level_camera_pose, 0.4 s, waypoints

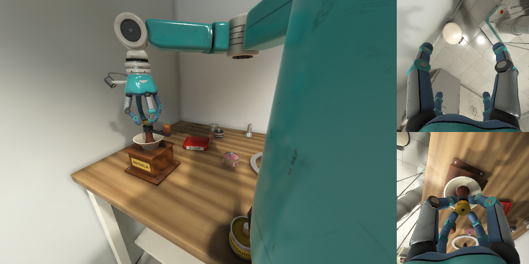R -158 119 386, 0 100 1, 75 0 66, 33, tips 0 -23 123, 23 0 123, 0 23 123, -23 0 123. L -461 -33 -380, 0 100 0, 51 0 86, 126, tips 0 73 123, 73 0 123, 0 -73 123, -73 0 123. Base. Head -59 22. Camera 1157, 0 38 92, 100 0 0
R461530346500600501575500566033t500500500i500500500m500500500r500500500 L385492155500600500551500586126t500500500i500500500m500500500r500500500 B500500500 E500500

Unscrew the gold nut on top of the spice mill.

R461530346500600501575500566024t500505500i495500500m500496500r504500500 E501500
